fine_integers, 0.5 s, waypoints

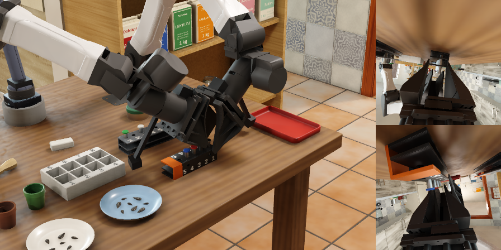R 452 170 871, 10 83 -55, -99 12 0, 26. L 447 202 849, 4 -79 -61, 100 5 1, 40. Camera 1319 -570 1476, -69 57 -45, 64 77 -2
45228,16964,87067,-15076,16984,8130,2558,44747,20199,84875,16308,16991,-7888,3968

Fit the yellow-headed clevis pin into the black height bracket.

45330,17096,88819,-15127,17017,8158,2533,44752,20210,84889,16320,17012,-7879,2966
